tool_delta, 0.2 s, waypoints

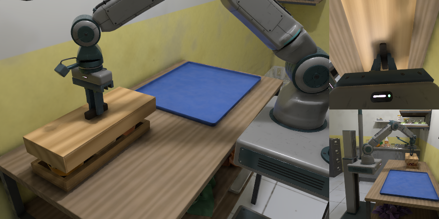R -197 394 731, 0 100 0, -84 0 55, 18. Base. Camera 540, 0 48 88, 100 0 0

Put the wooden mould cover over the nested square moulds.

R500514503500500501482 B500500499
